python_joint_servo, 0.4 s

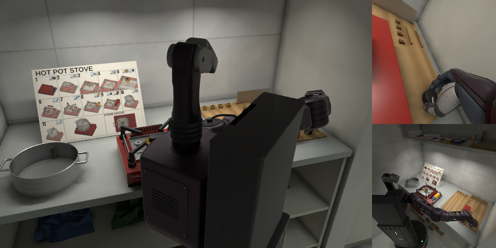R joints 79 134 -103 60 94 -41 23, -80 -758 24, 1 0 -100, -4 -100 0, 26, tips 13 19 104, 20 57 105, 5 57 105, -8 33 54, -18 33 49. Torso joints 538. Base. Camera -246 460 643, 47 -74 -47, -84 -54 1
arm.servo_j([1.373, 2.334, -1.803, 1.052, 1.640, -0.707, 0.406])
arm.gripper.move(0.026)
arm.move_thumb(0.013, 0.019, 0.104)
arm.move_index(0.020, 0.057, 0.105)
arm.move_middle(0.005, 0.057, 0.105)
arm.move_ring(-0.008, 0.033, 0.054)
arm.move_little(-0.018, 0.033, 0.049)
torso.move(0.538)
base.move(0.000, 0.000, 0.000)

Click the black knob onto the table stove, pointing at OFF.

arm.servo_j([1.342, 2.346, -1.758, 1.059, 1.652, -0.736, 0.397])
arm.gripper.move(0.010)
arm.move_thumb(0.013, 0.029, 0.102)
arm.move_index(0.019, 0.052, 0.104)
arm.move_middle(0.005, 0.052, 0.103)
arm.move_ring(-0.008, 0.033, 0.051)
arm.move_little(-0.017, 0.033, 0.046)
